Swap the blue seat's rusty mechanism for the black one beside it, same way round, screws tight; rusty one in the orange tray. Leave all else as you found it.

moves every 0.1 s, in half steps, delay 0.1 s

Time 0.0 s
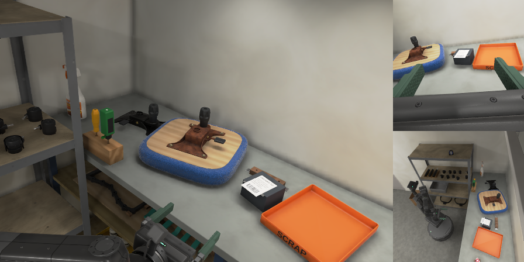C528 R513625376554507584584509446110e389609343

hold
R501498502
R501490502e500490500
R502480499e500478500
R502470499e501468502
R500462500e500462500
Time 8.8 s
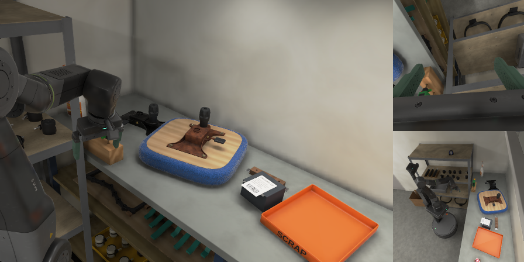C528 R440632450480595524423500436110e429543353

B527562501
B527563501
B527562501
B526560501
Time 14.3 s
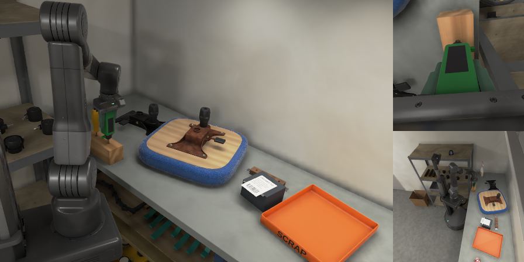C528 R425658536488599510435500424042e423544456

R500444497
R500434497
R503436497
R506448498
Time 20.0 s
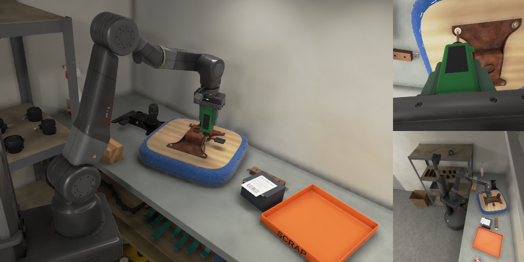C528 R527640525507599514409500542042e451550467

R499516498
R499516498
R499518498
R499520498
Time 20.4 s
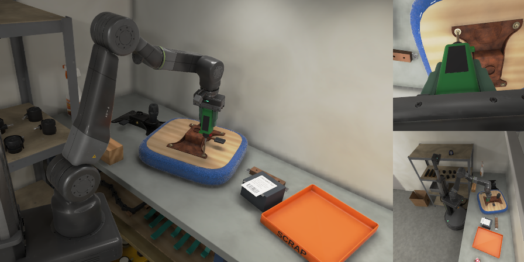C528 R527641525507599514409500542042e452550467

hold
hold
hold
R500520500
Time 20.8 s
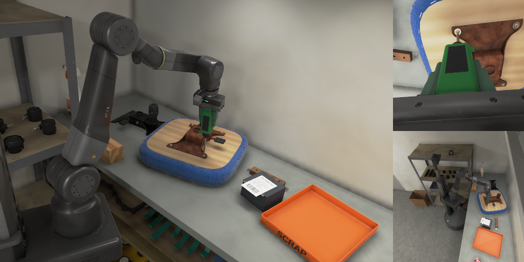C528 R527641525507599515409500542042e452550467

hold
R500520500
hold
R500520500
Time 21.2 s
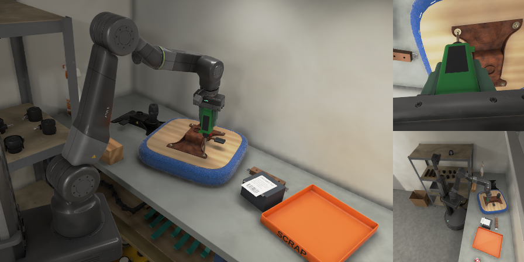C528 R527641525507599515409500542042e452550467

hold
R500520500
hold
R500520500
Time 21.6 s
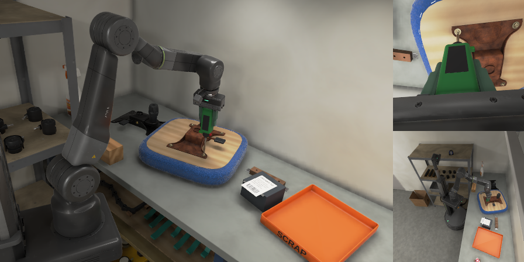C528 R527640525507599515409500542042e452550467

hold
R500520500
hold
R500520500
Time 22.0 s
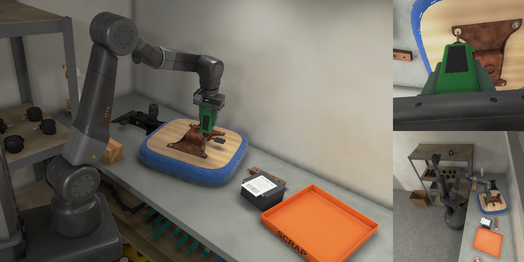C528 R527640525507599515409500542042e452550467

hold
R500520500
hold
hold
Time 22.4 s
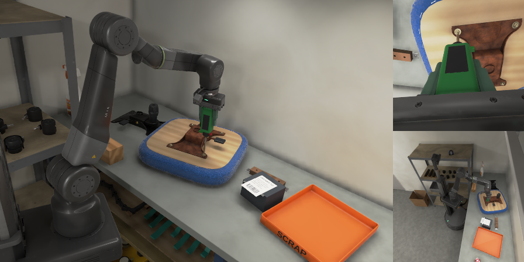C528 R527640525507599515409500542042e452550467

R500520500
hold
hold
R500520500498500501500
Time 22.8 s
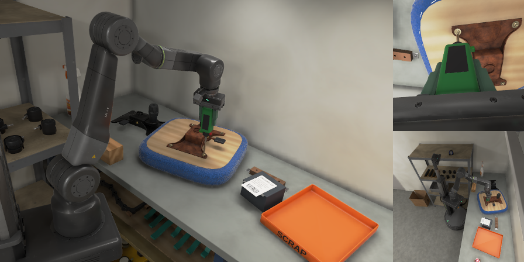C528 R527640525507599515409500542042e452550467

R500518500
R500512500
R499504498
R499502498
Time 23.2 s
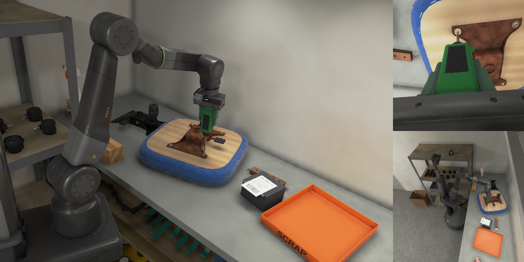C528 R527640525507599514409500542042e452550467

hold
hold
hold
hold
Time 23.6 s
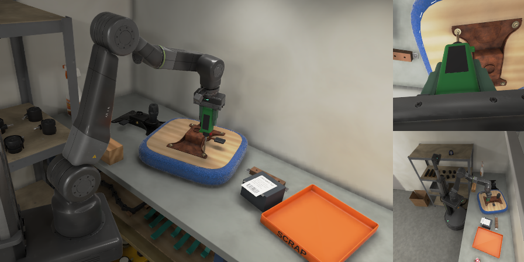C528 R527640525507599514409500542042e451550467

hold
R499498498
R498490501
R502476509
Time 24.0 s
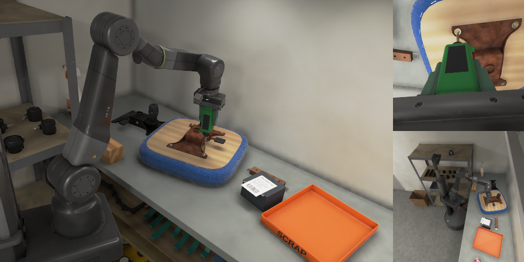C528 R527639525507599514409500542042e451550467

R507464518500502500500
R517456538500506500500
R525456557500510500500
R532464575500512500500
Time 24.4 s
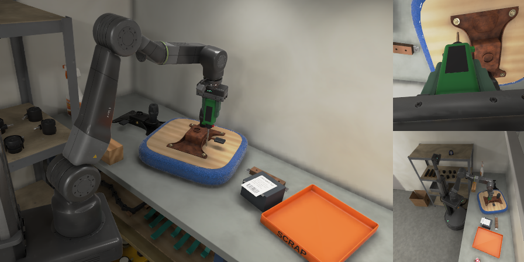C528 R530632532507599513411500545042e453551469

R537476584502512499500
R539490590502512499500
R539500590503514500500
R539510590503514500500
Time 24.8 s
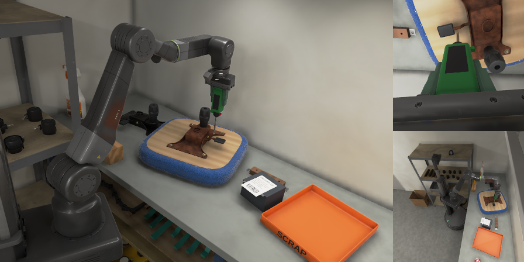C528 R538628551508599513415500553042e461558482

R539516587502514499500
R537522581500512500500
R532526572500510500500
R524528553502508499500
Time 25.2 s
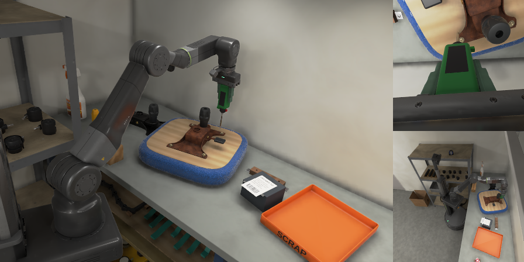C528 R547633570509599512421500561042e471573499

R516528534502506499500
R507518515
R501512504
hold
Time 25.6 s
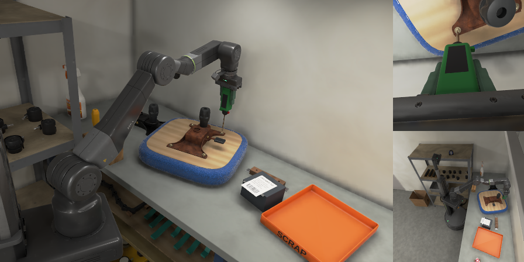C528 R550638577510599512423500564042e476583507

hold
R499498496
hold
hold
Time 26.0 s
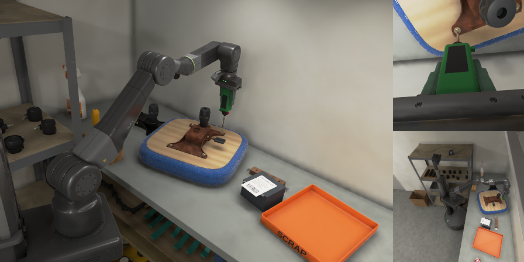C528 R550639577510599512423500564042e476583507

R499500496
R499504493
R499510493
R499514496
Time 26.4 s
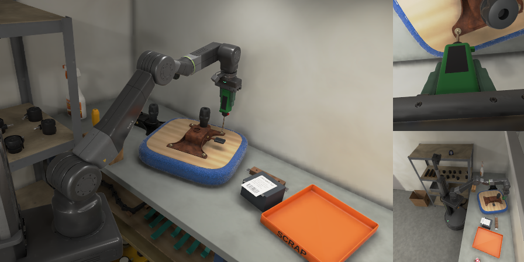C528 R550640577510599512423500564042e476583507

R499516496
R500520497
hold
hold
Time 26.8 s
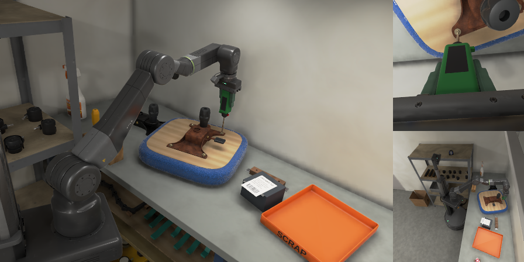C528 R550641576510599513423499564042e476583506

hold
hold
hold
hold
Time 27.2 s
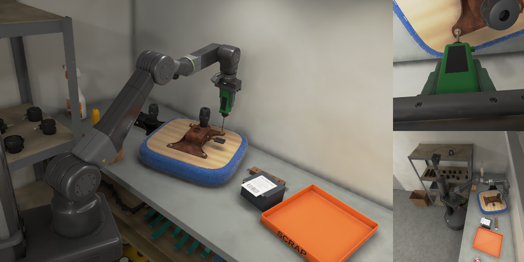C528 R550641576510599513423499564042e476583506

hold
R500520500
hold
hold
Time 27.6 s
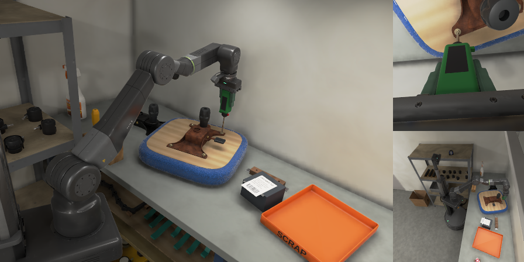C528 R550641576510599513423500564042e476583506

R500520497
hold
hold
hold
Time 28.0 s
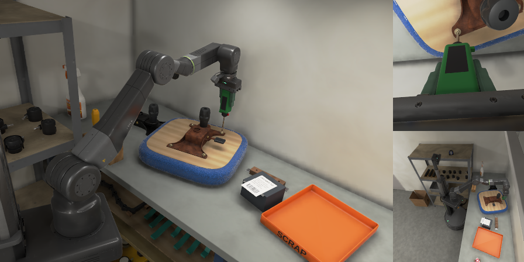C528 R550640576510599513423499564042e476583506

hold
R500520500
hold
hold
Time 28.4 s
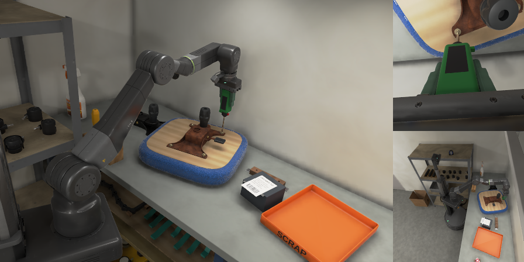C528 R550640576510599513423500564042e476583506

hold
hold
R502522499
R502522499
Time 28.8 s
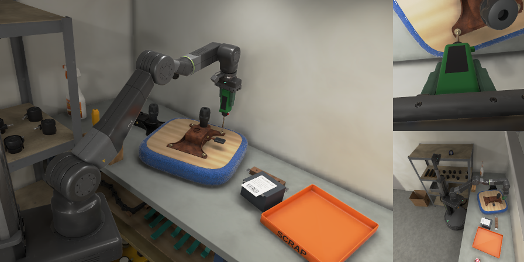C528 R550640576510599513423500564042e476583506

hold
hold
R500522500
R500520500
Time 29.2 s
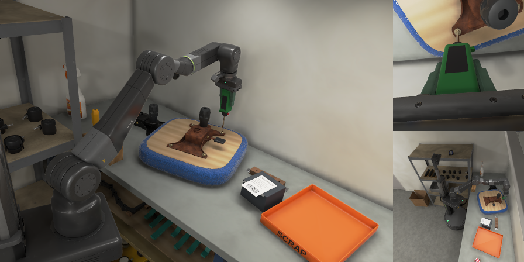C528 R550640576510599513423500564042e476583506

R499512498
R500504497
hold
hold
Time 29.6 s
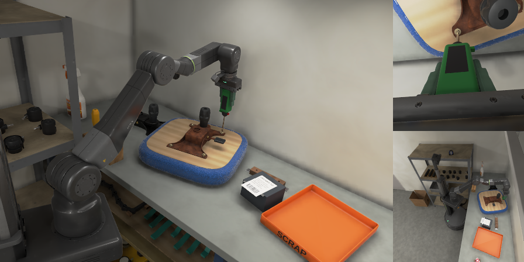C528 R550640577510599512423500564042e476583507

hold
hold
hold
hold
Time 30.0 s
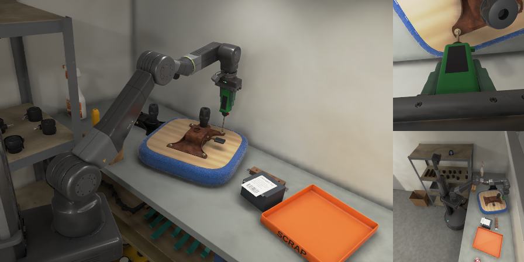C528 R550640577510599512423500564042e476583507

R499498498
R497490500
R489480509500498500500
R478470521502496499500
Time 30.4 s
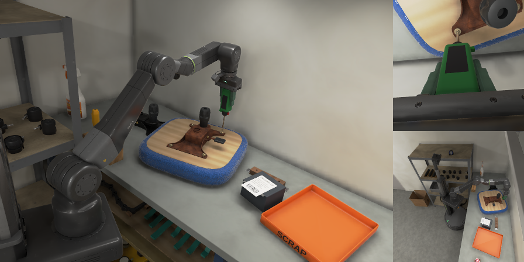C528 R550639577510599512423500564042e476583507

R460474539500492500500
R441482555500490500500
R421490556500488500500
R408494543500488500500
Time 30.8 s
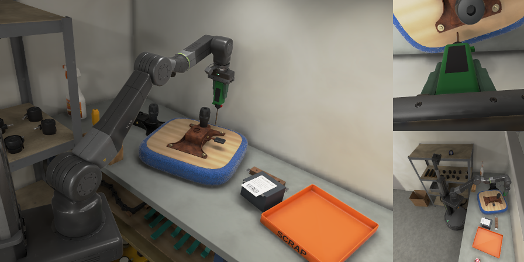C528 R540635587509599512419500559042e473586512

R403498524500488500500
R407502508500488500500
R425510498502490499500
R450516493501494502500
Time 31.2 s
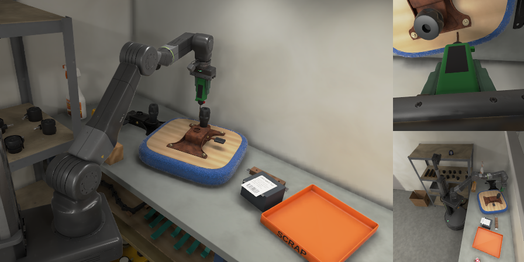C528 R520635593508599513414501551042e461578511

R474516494
R490512495
R497506497
hold
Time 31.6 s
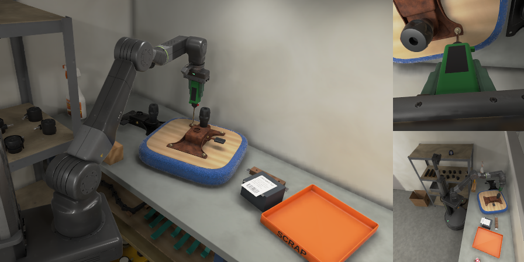C528 R515639592507599513413500550042e457574509

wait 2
R499498496
R499502496502498499500
R499510496
R499514496500500500500
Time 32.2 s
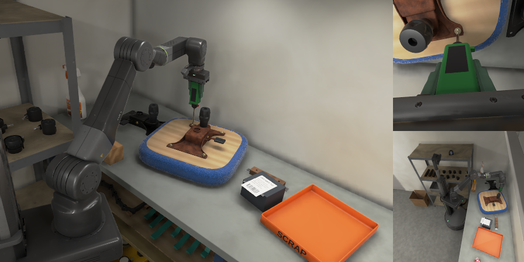C528 R515640592508599514413500549042e457574508

R500516497
R500520497
R502522499
hold
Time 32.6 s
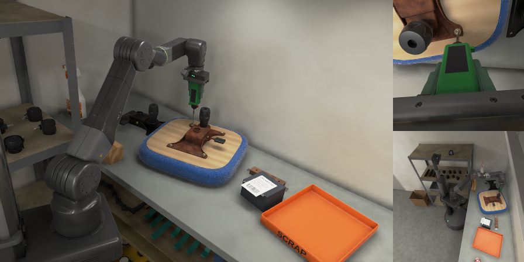C528 R515641592507599514413499550042e457574508

hold
hold
R500518497
hold
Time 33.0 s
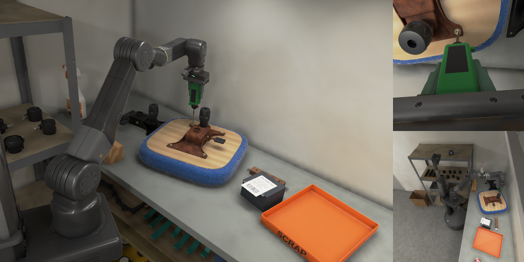C528 R515641592507599514413499550042e457574509

hold
hold
R502518499
hold
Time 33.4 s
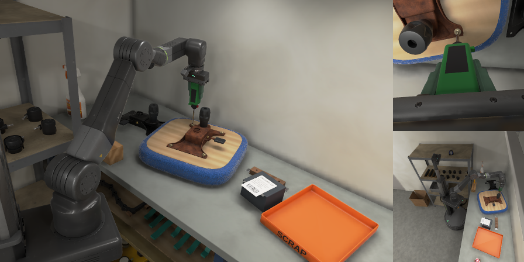C528 R515641592507599514413499550042e457574508

hold
hold
hold
hold
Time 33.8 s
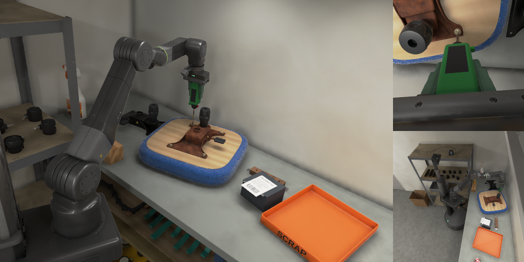C528 R515640592507599514413499550042e457574508

R500520500
hold
R502520499
R502520499
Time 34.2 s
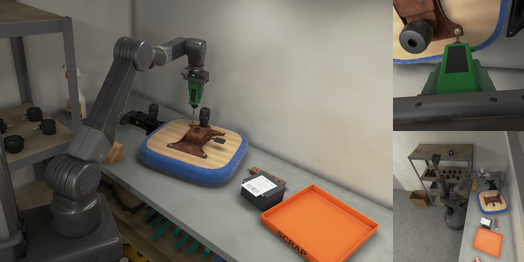C528 R514640592508599514413500550042e457574509

R502520499
hold
R502520499
hold
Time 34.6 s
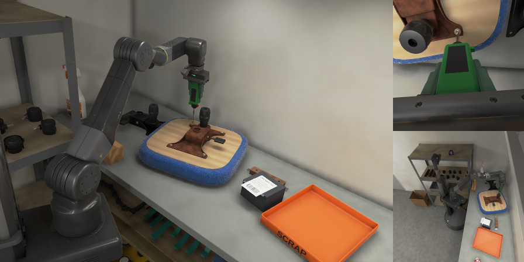C528 R515640592507599514413499550042e457574508

R502520499
hold
hold
R500518500
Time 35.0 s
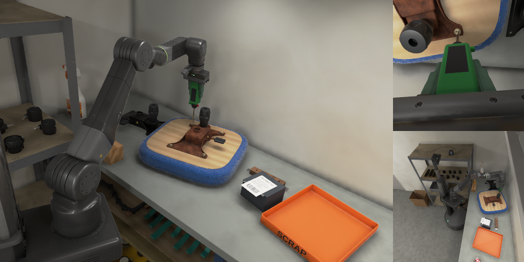C528 R515640592507599514413499550042e457574508

R500510500
R502504499
R500502497
hold
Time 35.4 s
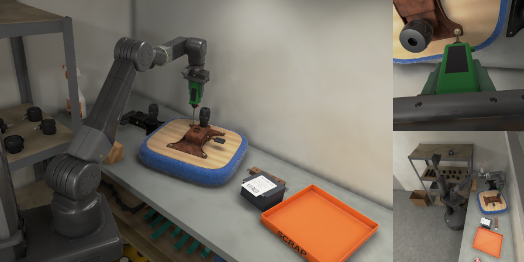C528 R515640592507599513413500550042e457574509

hold
hold
hold
hold
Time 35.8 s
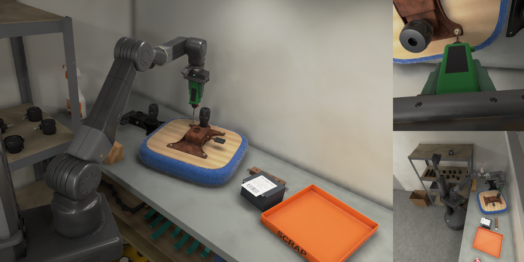C528 R515640592507599514413500550042e457574509

R500496497
R499490496
R495474488500498500500
R491460476502494499500
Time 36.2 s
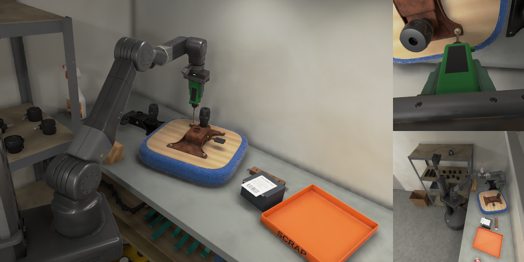C528 R515639592507599513413500549042e457574509

R482454460502486499500
R474458441500480500500
R465474422500476500500
R461492410500472500500
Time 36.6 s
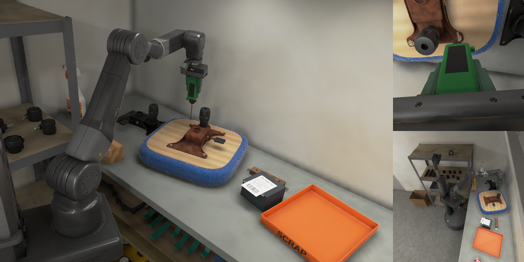C528 R510631582506599515408500539042e454566500

R457500406500468500500
R456506404497468500500
R456508404497468500500
R457510406500468500500
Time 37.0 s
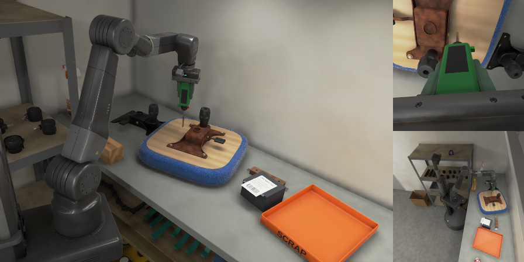C528 R501632562503599515401500516042e446554483

R461512410500470500500
R466516419498474501500
R472518439498480501500
R482520460500488500500
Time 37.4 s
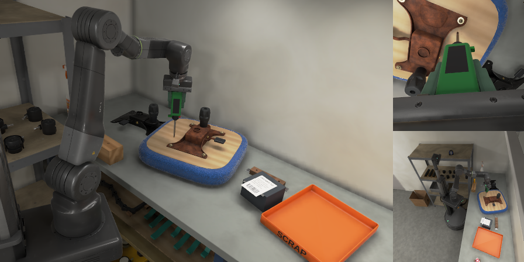C528 R493635544499599516400500495042e440547468

R490518479500494500500
R498512491
R500504497
R499500498
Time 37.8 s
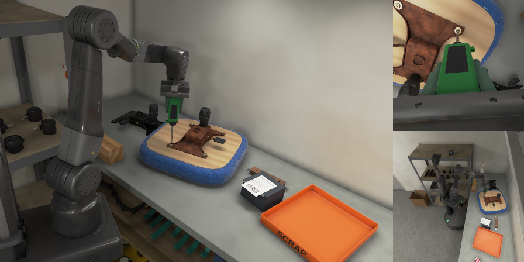C528 R492639541498599515400500491042e438546465

hold
hold
R499500498
R499504498
R499510498
